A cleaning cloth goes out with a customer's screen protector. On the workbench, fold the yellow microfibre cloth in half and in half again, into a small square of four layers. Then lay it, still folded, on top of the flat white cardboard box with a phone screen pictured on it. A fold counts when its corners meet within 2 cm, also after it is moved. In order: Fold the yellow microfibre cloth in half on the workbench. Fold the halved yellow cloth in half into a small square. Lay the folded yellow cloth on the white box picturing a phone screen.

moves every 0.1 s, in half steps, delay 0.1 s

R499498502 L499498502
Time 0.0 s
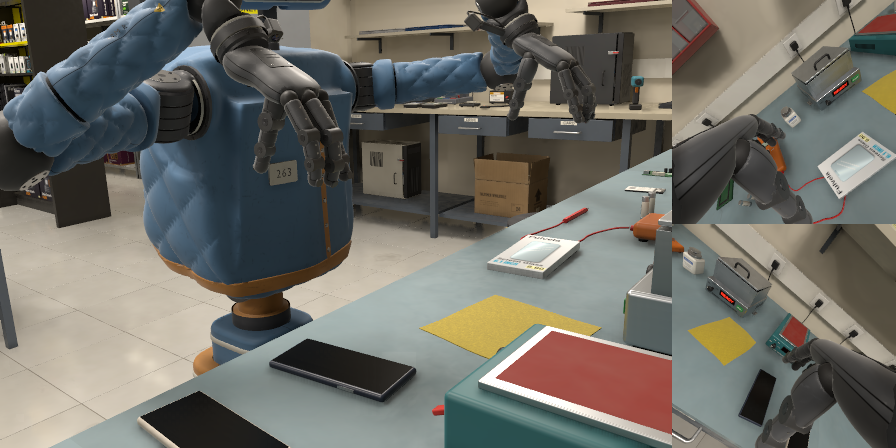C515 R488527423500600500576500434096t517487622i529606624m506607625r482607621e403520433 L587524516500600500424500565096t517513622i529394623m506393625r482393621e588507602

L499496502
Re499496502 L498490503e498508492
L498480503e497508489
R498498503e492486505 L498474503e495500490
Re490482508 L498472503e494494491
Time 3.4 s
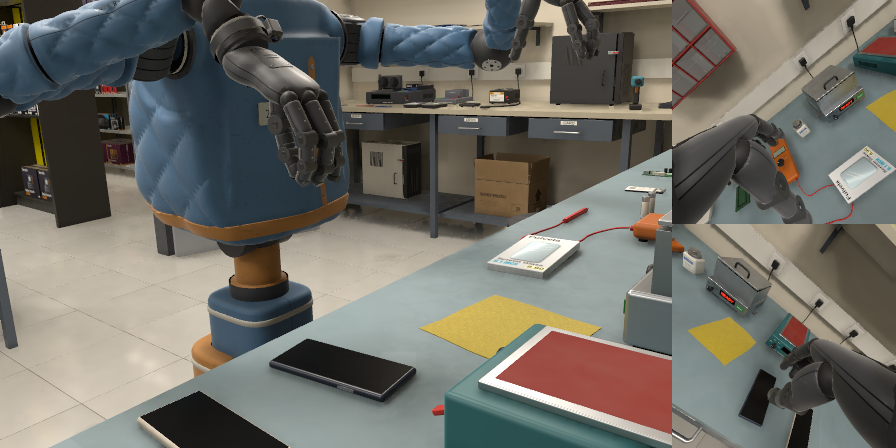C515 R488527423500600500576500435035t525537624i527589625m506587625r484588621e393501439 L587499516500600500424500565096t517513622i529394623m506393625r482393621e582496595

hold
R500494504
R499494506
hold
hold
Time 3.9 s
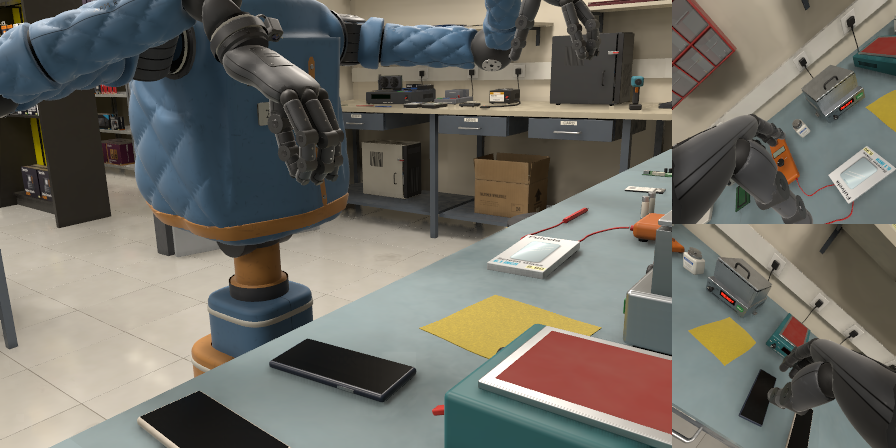C515 R488527424500600500576500435034t525538624i527588625m506587625r484588621e393501439 L587499516500600500424500565096t517513622i529394623m506393625r482393621e582496595

R499496502
hold
R516508505
R550536510499504502500
R578556511498506503500
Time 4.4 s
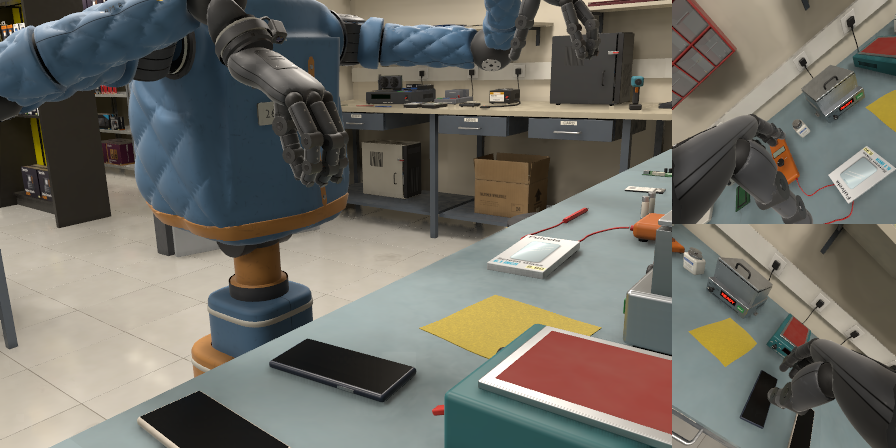C515 R490529424500600500575500434034t525538624i527588625m506587624r484588621e395502439 L587499516500600500424500565096t517513622i529394623m506393625r482393621e582496595

R587562512496506502500
R586560513496508502500
R584560517496508502500
R585560515496506502500
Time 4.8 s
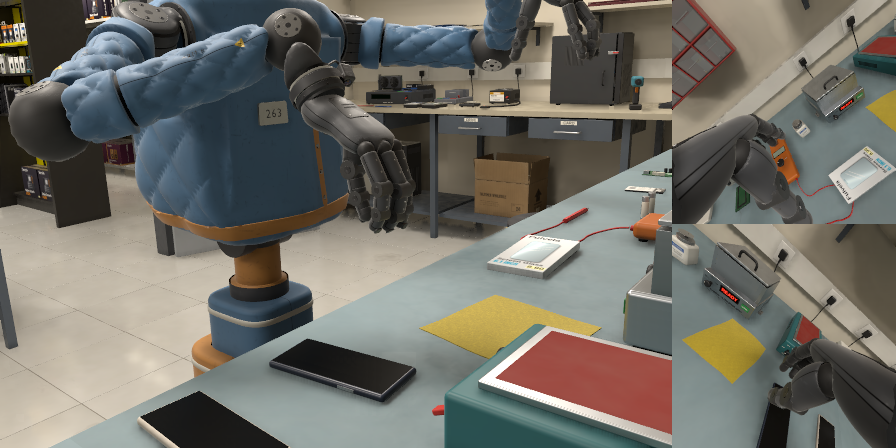C515 R512545426497600498571501430034t525538624i527588625m506587624r484588621e419515438 L587499516500600500424500565096t517513622i529394623m506393625r482393621e582496595

R584562512498506503500
R584562512496506502500
R584562512496506502500
R583562514497506501500e589518531
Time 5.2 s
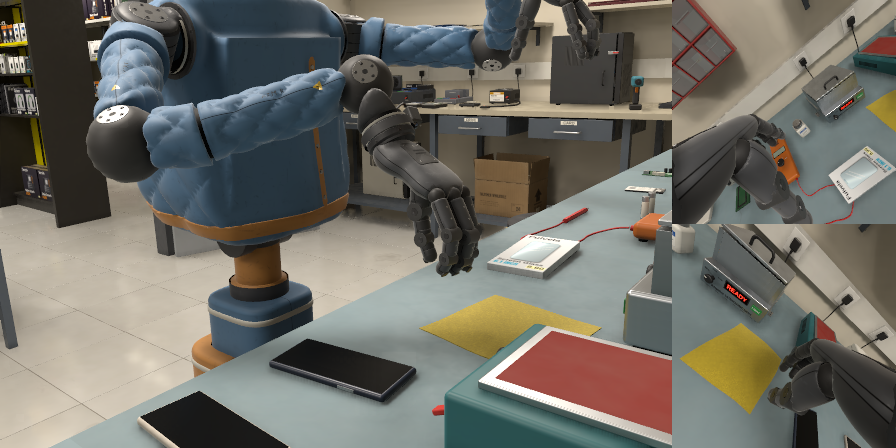C515 R531559429493600497568502426034t525538624i527588625m506587624r484588621e439522444 L587499516500600500424500565096t517513622i529394623m506393625r482393621e582496595

R581560513497506501500
R567556509497506501500
R541554506497504501500
R517546503
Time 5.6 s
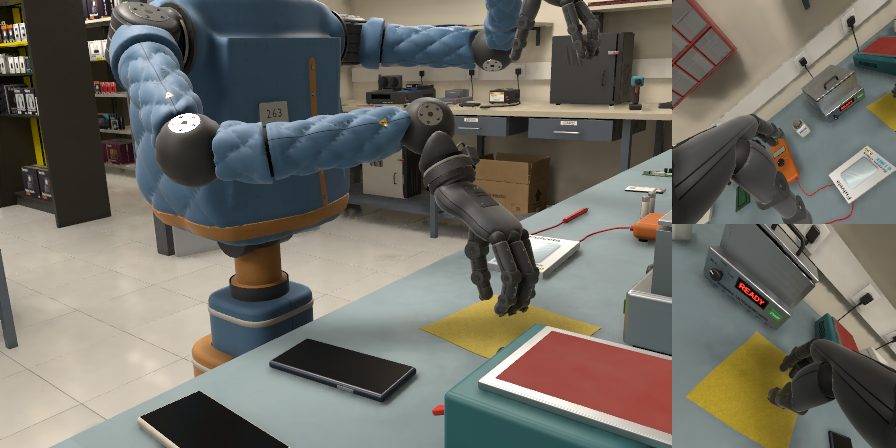C515 R546573431492600496565502424034t525538624i527588625m506587624r484588621e454525451 L587499516500600500424500565096t517513622i529394623m506393625r482393621e582496595

R503534499
R498518499
R497508501
hold
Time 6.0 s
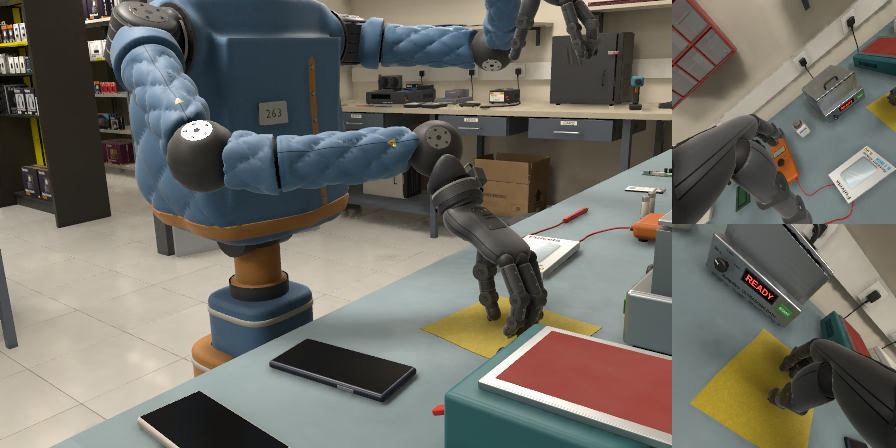C515 R547577431492600495565501424034t525537624i527587625m506587624r484588621e455527452 L587499516500600500424500565096t517513622i529394623m506393625r482393621e582496595

hold
hold
R479506515500498500500
R462506528500494500500
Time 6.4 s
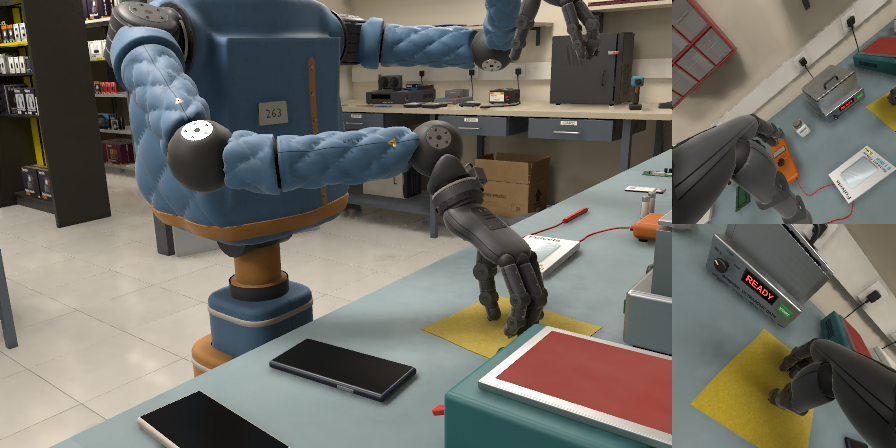C515 R546577432493600495565501424032t525540624i527588625m506587624r484588621e453528452 L587499516500600500424500565096t517513622i529394623m506393625r482393621e582496595

R453504534501494503500
R454502537501494503500
R456502536502494501500e463504487
R457500535502494501500
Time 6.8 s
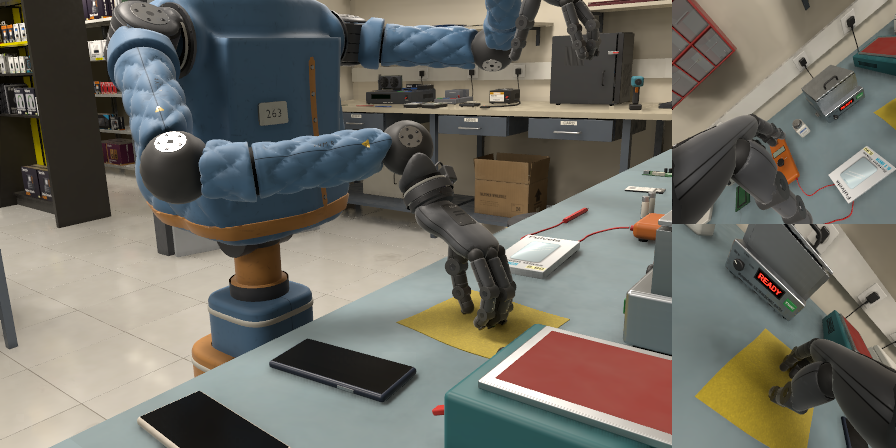C515 R537577439493600495569501427031t526540623i527589625m506587624r484588621e444530449 L587499516500600500424500565096t517513622i529394623m506393625r482393621e582496595

R456500534501494503500
R456500536
R456500536502498501500
R457500535502498501500
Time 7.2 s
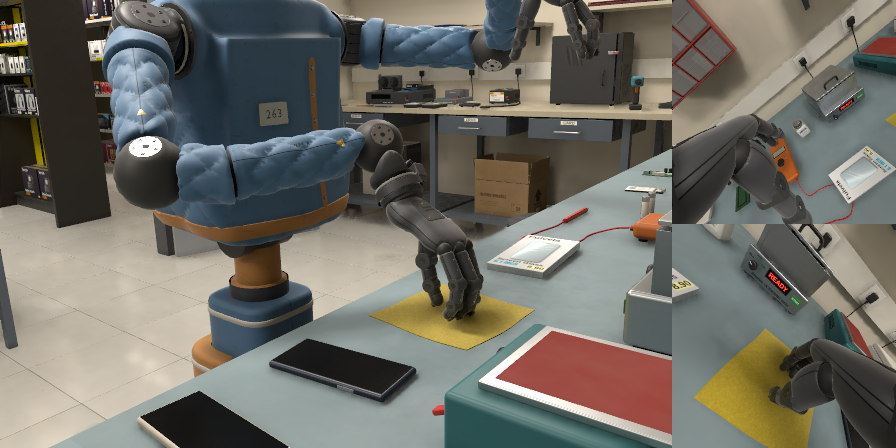C515 R528577447493600495571501429032t525540624i527588625m506587624r484588621e437531448 L587499516500600500424500565096t517513622i529394623m506393625r482393621e582496595

R457502535
R457502535501498503500
R456502536501496503500
R457502535
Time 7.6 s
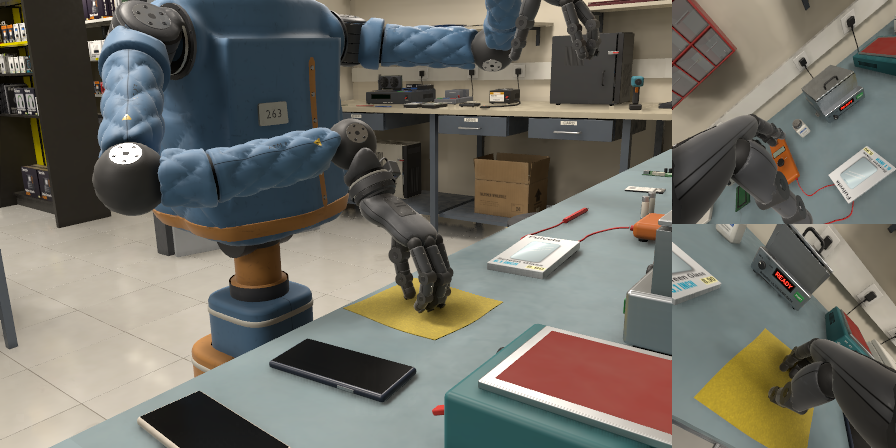C515 R520577454493600495572501431032t525540624i527588625m506587624r484588621e430533448 L587499516500600500424500565096t517513622i529394623m506393625r482393621e582496595

R468502525502496501500
R480498513502494501500
R489488507
R491476506497498498500e496488491
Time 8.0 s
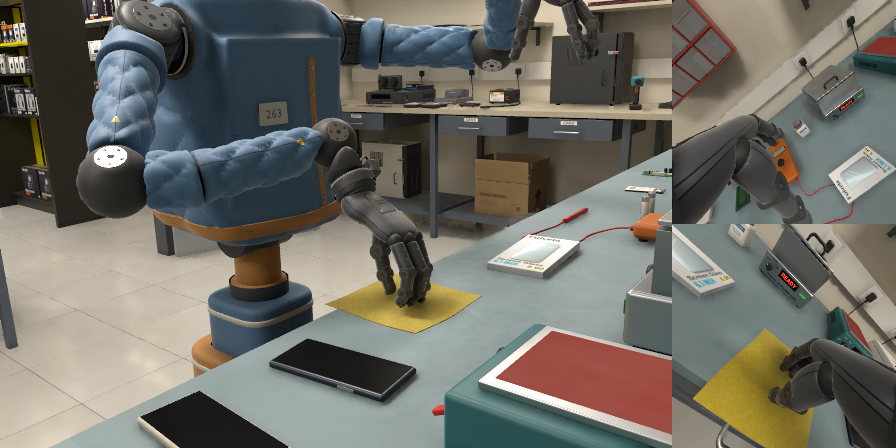C515 R516576457493600495574502433033t525538624i527588625m506587624r484588621e427533447 L587499516500600500424500565096t517513622i529394623m506393625r482393621e582496595

R471478520483498478500
R447490536471496459500
R436496543470496453500e411514515
R441498541472496454500e420510519
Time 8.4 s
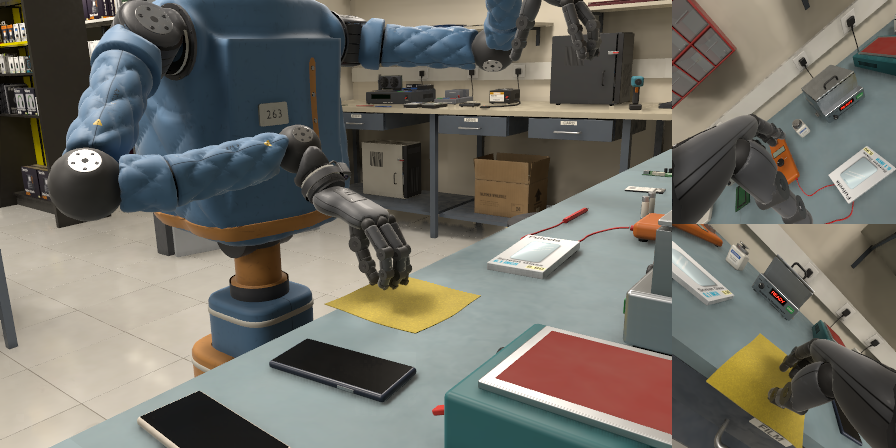C515 R507573463518596478572472437033t525538624i527588625m506588624r484588621e413534448 L587499516500600500424500565096t517513622i529394623m506393625r482393621e582496595

R452508536471496456500e432518526
R459524531470498458500e444526533
R469536523473498464500
R486544510477498472500
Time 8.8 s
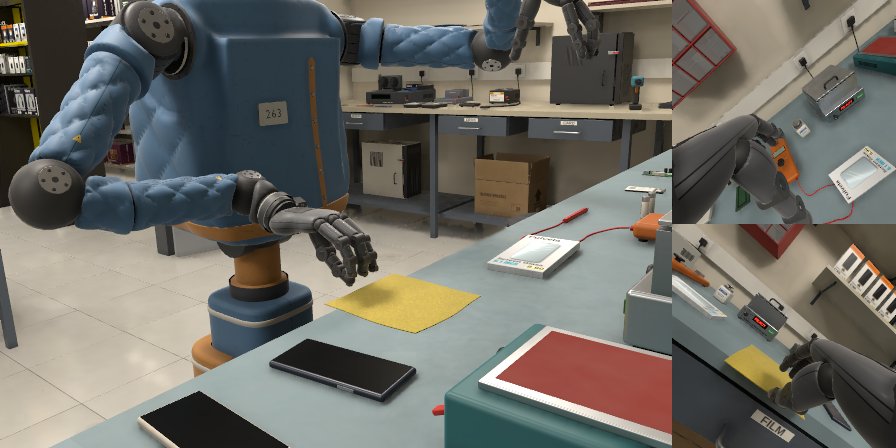C515 R500577468546579459559439448033t525538624i527588625m506588624r484588621e400539455 L587499516500600500424500565096t517513622i529394623m506393625r482393621e582496595

R504538498486498482500
R518518486
R524498480498500499500
R522484480
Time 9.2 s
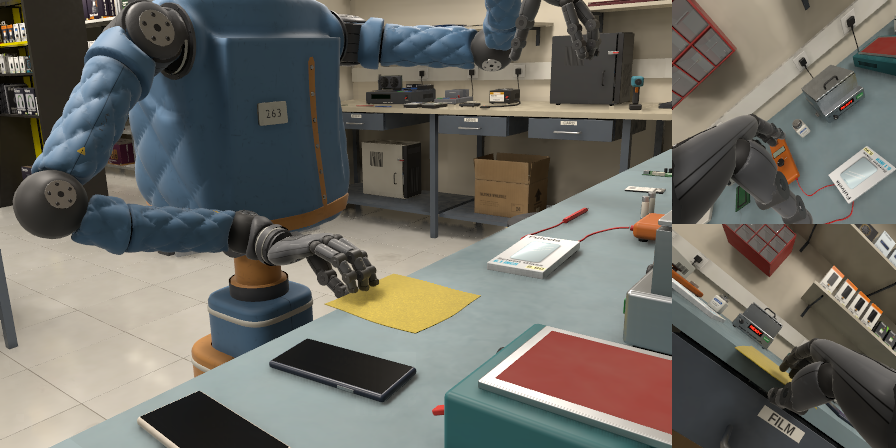C515 R503582466553572454554430453033t525538624i527588625m506588624r484588621e401542457 L587499516500600500424500565096t517513622i529394623m506393625r482393621e582496595

R515474488
R508466495
R501468498
R498482499
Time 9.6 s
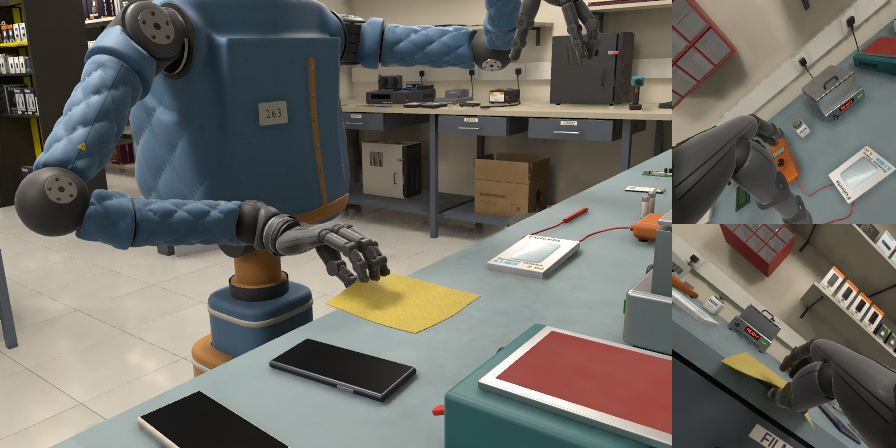C515 R505576464552572455555431453033t525538624i527588625m506588624r484588621e402540455 L587499516500600500424500565096t517513622i529394623m506393625r482393621e582496595

hold
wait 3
Ri499492500m500491500r501491500
Ri499487501m500490502r501488501
Ri499487500m500492503r501491502
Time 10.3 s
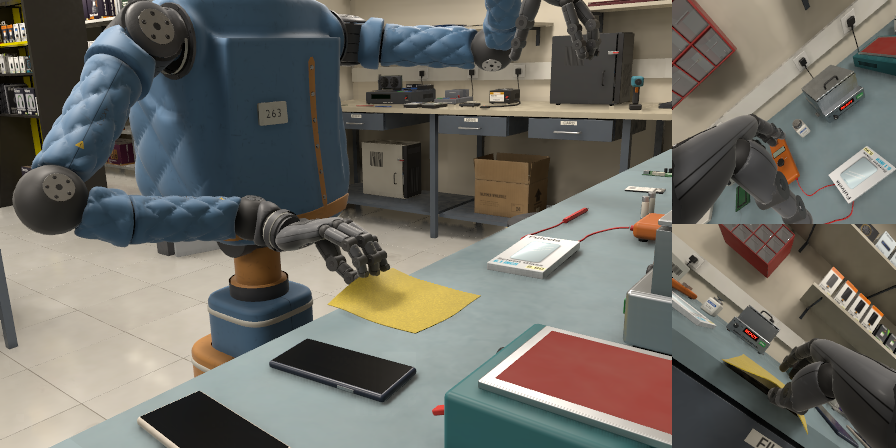C515 R505576463552572454555431453029t525538624i527584625m506583625r484583621e402540455 L587499516500600500424500565096t517513622i529394623m506393625r482393621e582496595

Ri499487500m500492503r501491502
Ri499487499m500490501r501490501
Ri499488498m500488499r501488499
Ri499487498m500487498r501487498
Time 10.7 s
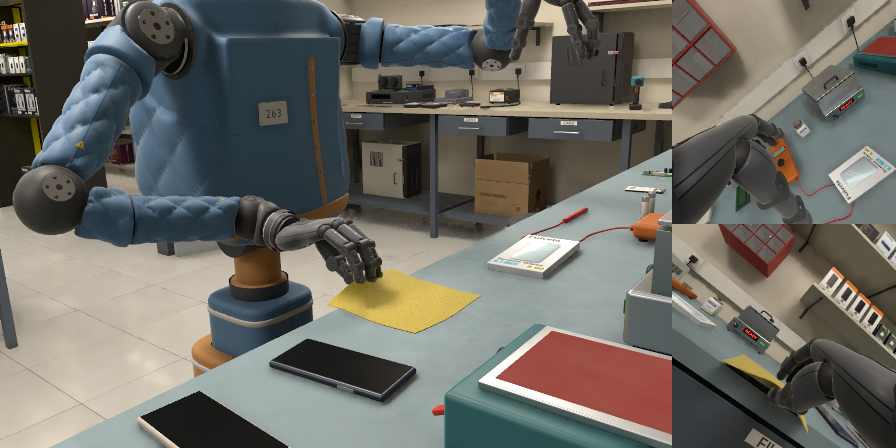C515 R505576463552572454555431453015t525538624i525567625m506572628r485570623e402540455 L587499516500600500424500565096t517513622i529394623m506393625r482393621e582496595

Ri499488497m500487497r501488498
Ri499489497
Ri499491497
hold
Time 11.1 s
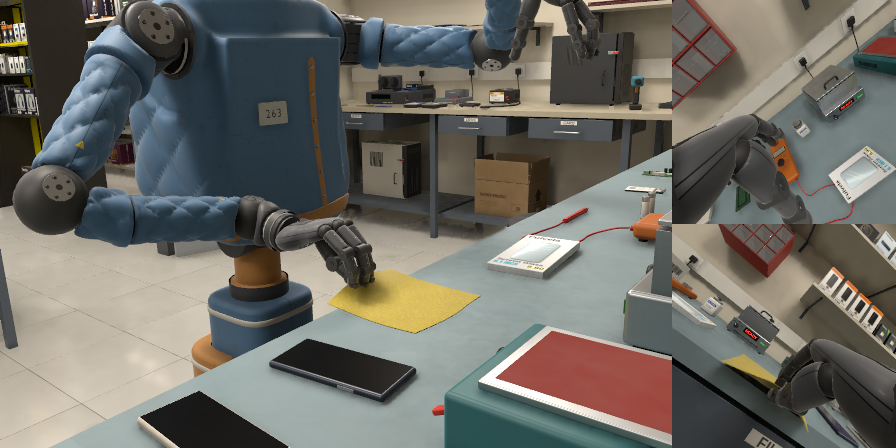C515 R505576463552572454555431453003t525537624i524554622m506558625r487557621e402540455 L587499516500600500424500565096t517513622i529394623m506393625r482393621e582496595

Rm500499500
hold
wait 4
R506494494514500516500e513484482
R512490489529500532500e523472470
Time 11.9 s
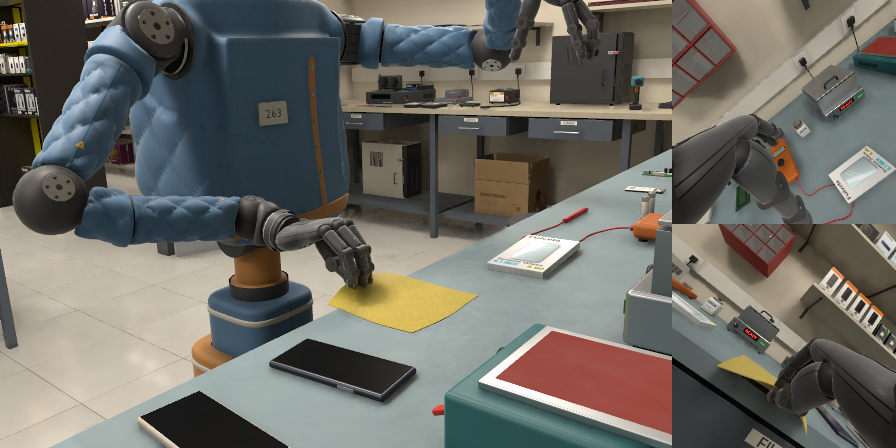C515 R506576463549576458558435450003t525535625i524552622m506556625r487556621e403539454 L587499516500600500424500565096t517513622i529394623m506393625r482393621e582496595

R514486490532500539500e529468469
R512486491532500539500e535468470
R511488490534500540500t500503499e541468471
R511490490534500540500e545470474
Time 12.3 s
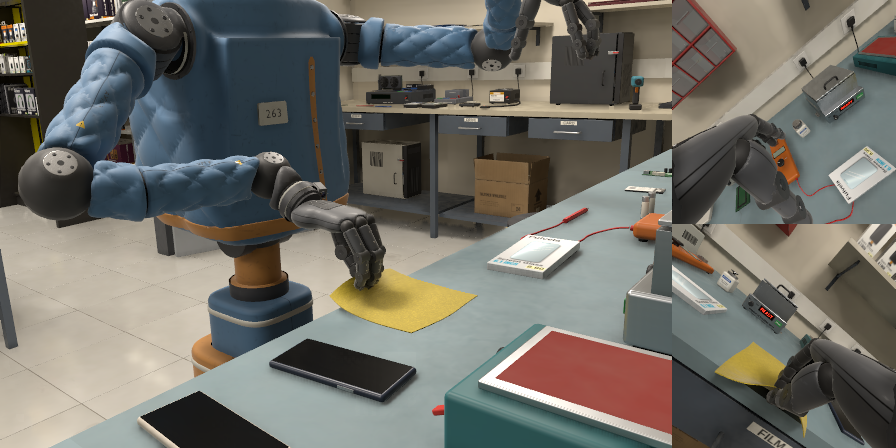C515 R508574461523595479572469438003t525534625i524551622m506556625r487556621e410532447 L587499516500600500424500565096t517513622i529394623m506393625r482393621e582496595

R512490491535500538500e549472478
R514492492535500538500e554474482
R512492491534500540500
R514492490534500540500
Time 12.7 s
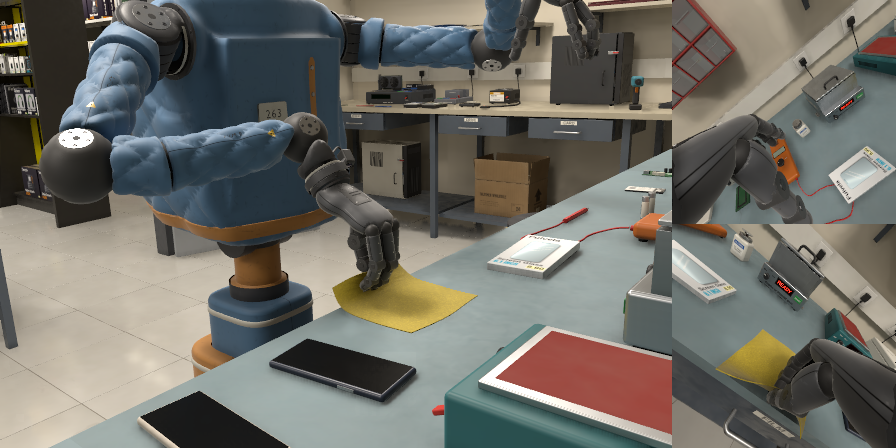C515 R510573459493600505575508435003t525534625i524551621m506556625r487556621e421526443 L587499516500600500424500565096t517513622i529394623m506393625r482393621e582496595

R514492490533500537500
R514492490533500537500
R515494488534500540500
R517494487532500539500
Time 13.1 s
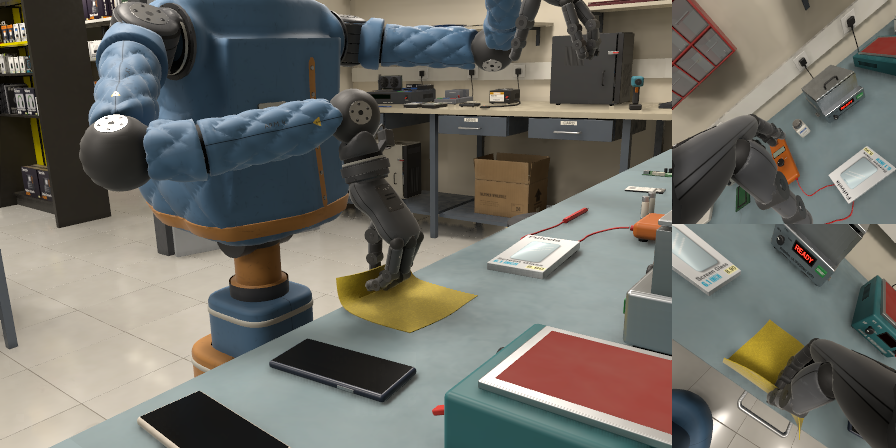C515 R513571457464588530567547442003t525534625i524551621m506556625r487556621e436523443 L587499516500600500424500565096t517513622i529394623m506393625r482393621e582496595

R518494486533500537500
R522492480532502536500
R532488471522502525500
R541486464509500512500
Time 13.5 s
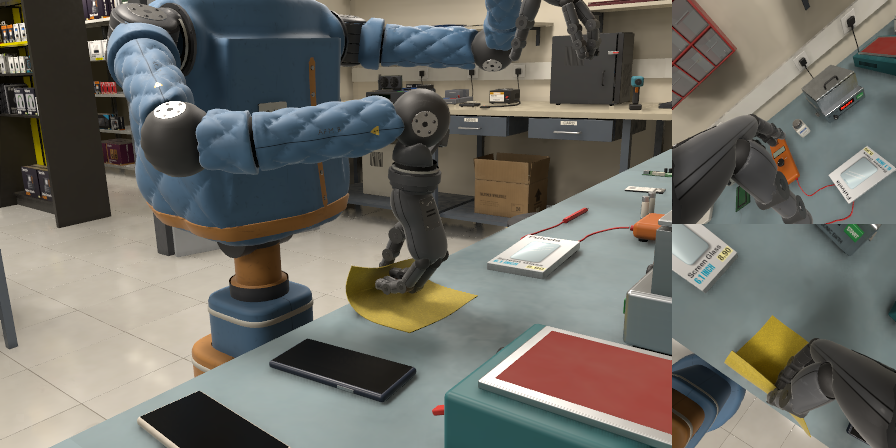C515 R518569453445568549551574456003t525534625i524550621m506556625r487556621e454519447 L587499516500600500424500565096t517513622i529394623m506393625r482393621e582496595

R541494464489500491500
R533506469476500474500
R516508482482500480500
hold
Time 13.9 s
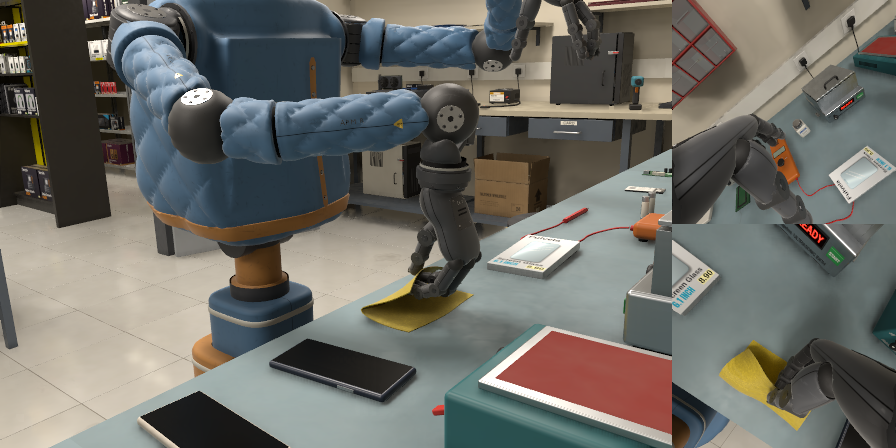C515 R526570446452577542558564450003t525534625i524551621m506556625r487556621e456517448 L587499516500600500424500565096t517513622i529394623m506393625r482393621e582496595

R498498499
hold
hold
hold
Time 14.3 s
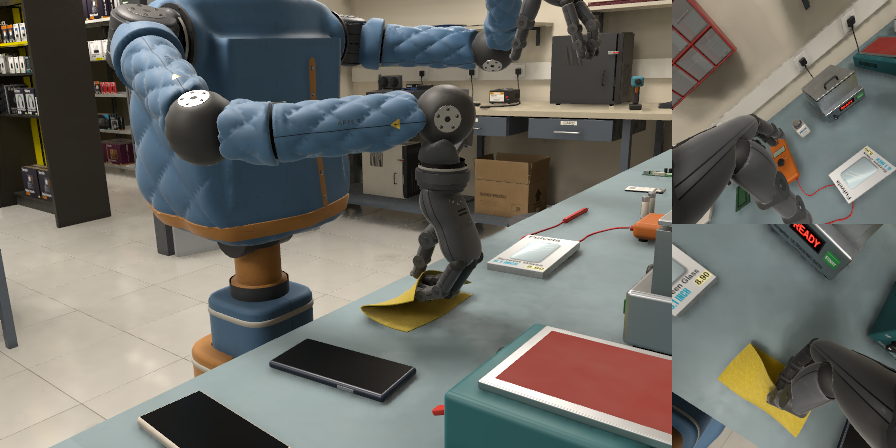C515 R526570446452578541559563449003t525534625i524551621m506556625r487556621e456517448 L587499516500600500424500565096t517513622i529394623m506393625r482393621e582496595

hold
R496498502
hold
R497498501
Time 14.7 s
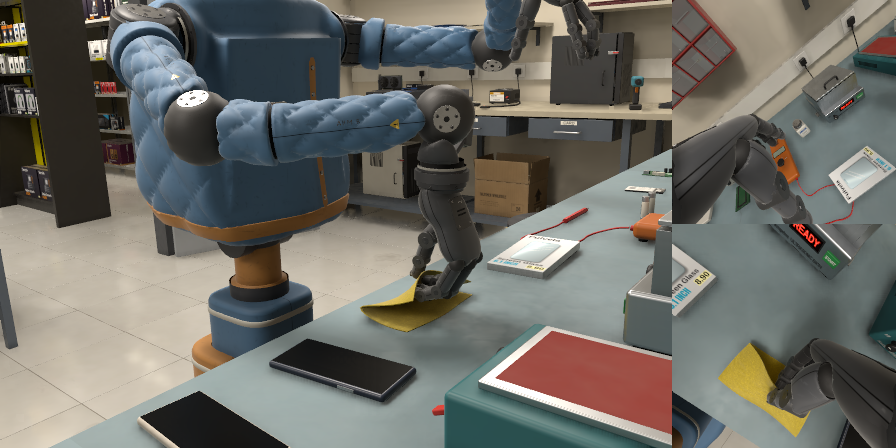C515 R526570446452578541559563449003t525534625i524551621m506556625r487556621e456518448 L587499516500600500424500565096t517513622i529394623m506393625r482393621e582496595

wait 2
Ri501507503m500505500r500505500
Ri501510502m500508499r499508499
Ri501512502m500509499r499510501
Ri501511502m500510500r499512501
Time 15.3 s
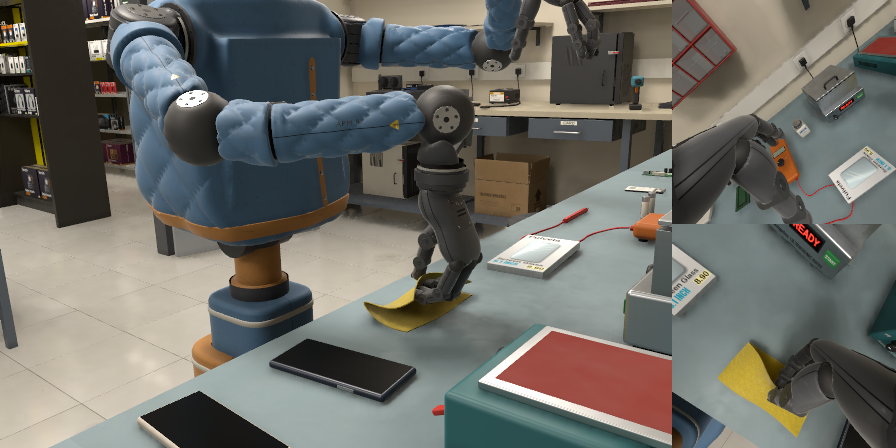C515 R526570446452578541559563449008t525537624i525560623m506563624r486564621e456517448 L587499516500600500424500565096t517513622i529394623m506393625r482393621e582496595

Ri501513502m500512501r499513501
Ri501513501m500512501r499512500
Ri501512500m500513500r499512500
Ri501512500m500513500r499512499
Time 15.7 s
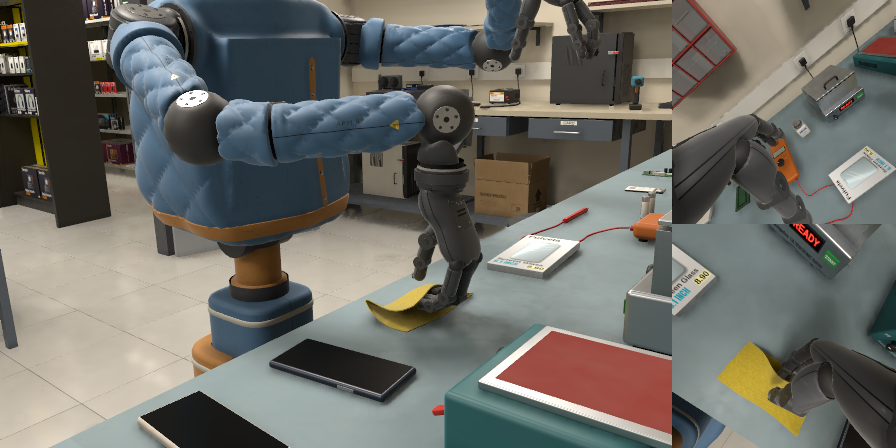C515 R526570446452578541559563449023t525537624i526575625m506578625r485579622e456517448 L587499516500600500424500565096t517513622i529394623m506393625r482393621e582496595

Ri501512499m500510500
hold
hold
Ri500502500
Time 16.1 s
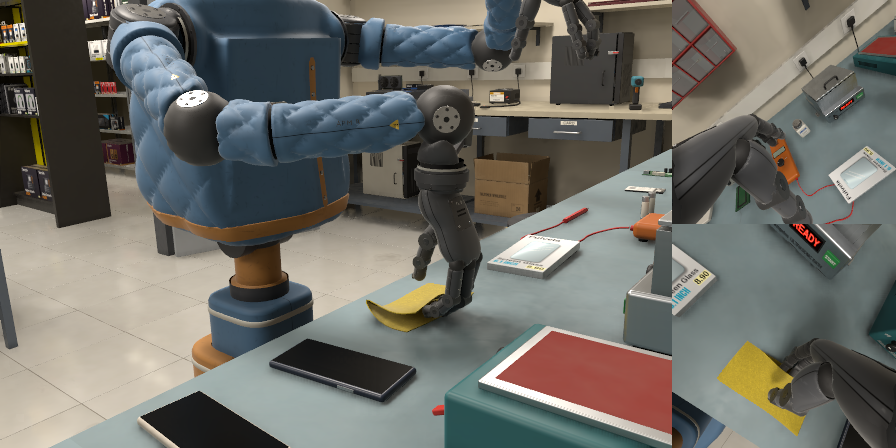C515 R526570446452578541559563449034t525537624i527587624m506587625r484587621e456517448 L587499516500600500424500565096t517513622i529394623m506393625r482393621e582496595

hold
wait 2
R515486488497502498500
R528474477491502492500
R521476485477506484500e492484490
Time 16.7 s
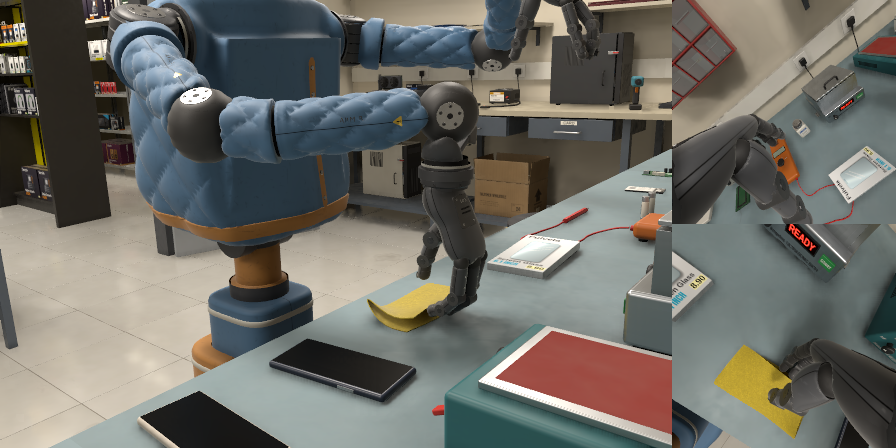C515 R529568443455580539560560447034t525537624i527587625m506587625r484587621e458516448 L587499516500600500424500565096t517513622i529394623m506393625r482393621e582496595

R503484499465510476500
R492488509460512470500
R489492514456514468500
R486494519455522470500
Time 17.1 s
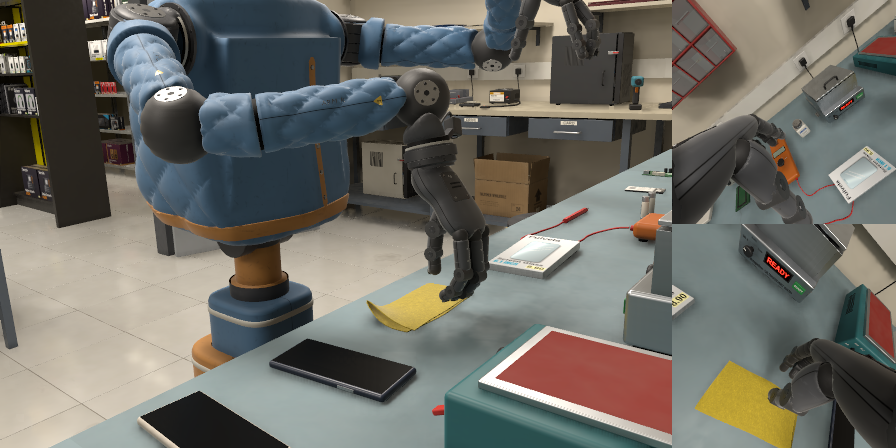C515 R530566443476596515563527428034t525537624i527587625m506588625r484587621e447517444 L587499516500600500424500565096t517513622i529394623m506393625r482393621e582496595

R481498526460532473500
R479502530473542483500
R477506530488550493500
R478510531497552498500
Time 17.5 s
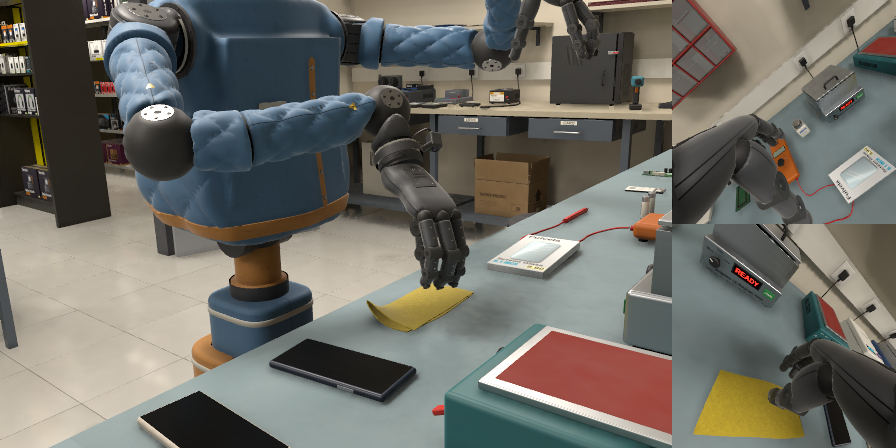C515 R526567448491600499540502408034t525537624i527587625m506588625r484587621e445523446 L587499516500600500424500565096t517513622i529394623m506393625r482393621e582496595

R480516528498550499500
R484530518499536502500
R490540513502520501500
R494536506500508500500e504512509
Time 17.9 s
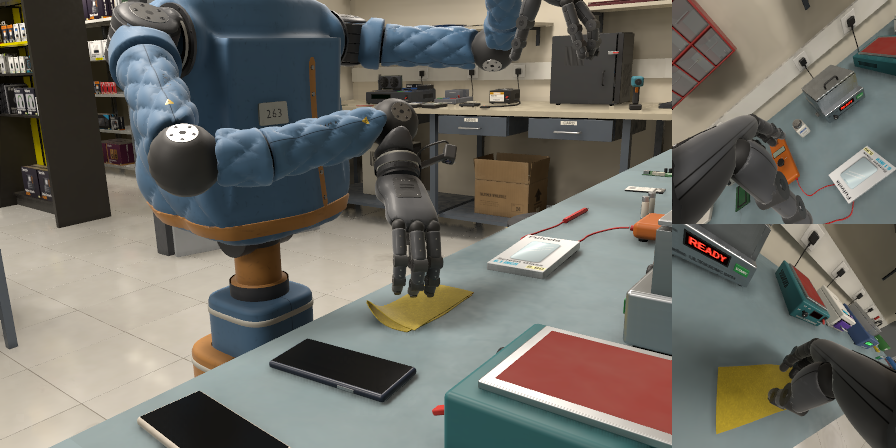C515 R523574453491600501513502401034t525537624i527587625m506588625r484587621e449529451 L587499516500600500424500565096t517513622i529394623m506393625r482393621e582496595

R496524502500502500500
R497510501
hold
R497504501
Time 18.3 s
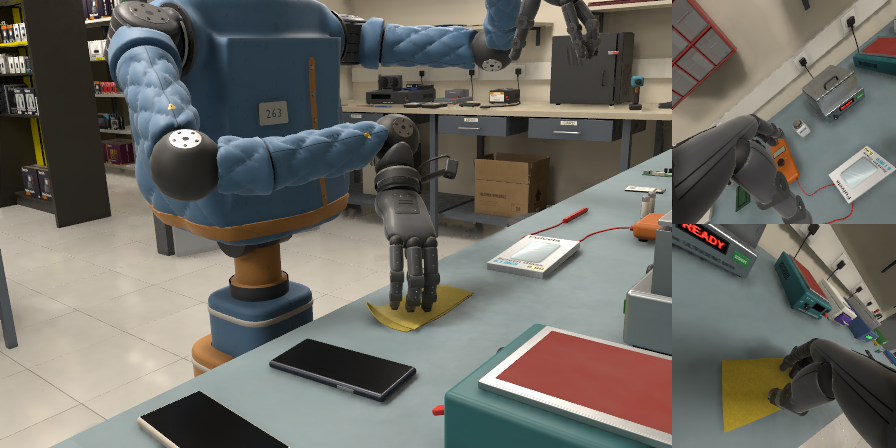C515 R523576453492600501511502401034t525537624i527588625m506588625r484587621e449530451 L587499516500600500424500565096t517513622i529394623m506393625r482393621e582496595

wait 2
R494504501500478500500
R493504500499458502500
R488502500501450503500
R488502500502450501500
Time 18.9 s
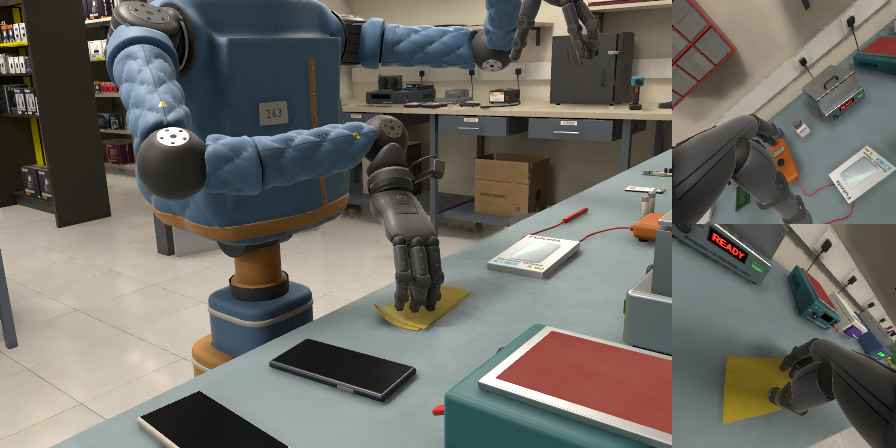C515 R522577452491600498535501406032t526539623i527587625m506588625r484587621e443528448 L587499516500600500424500565096t517513622i529394623m506393625r482393621e582496595

R488502500502450501500e456480475
R490502501502448501500e458478476
R490502501502448501500e456480480
R489502503500450500500e458480484
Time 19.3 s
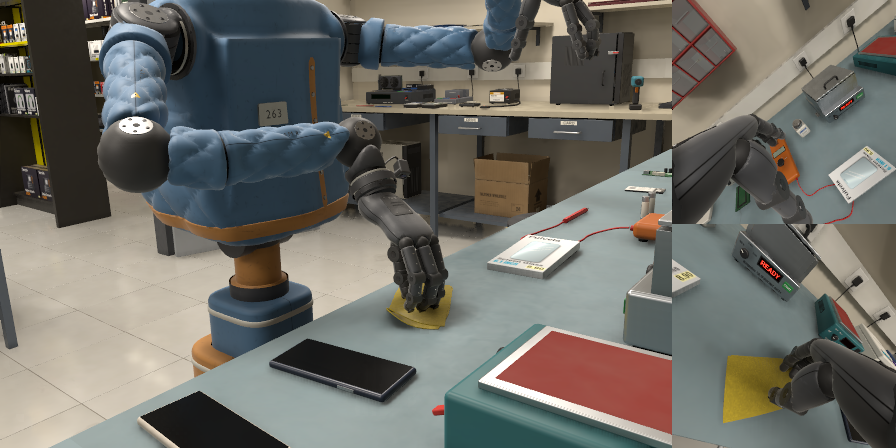C515 R521576452493600495567501426032t526539623i527588625m506588625r484587621e434523443 L587499516500600500424500565096t517513622i529394623m506393625r482393621e582496595

R489502503500450500500
R489502503501448503500
R489502503501448503500
R489502503502450501500
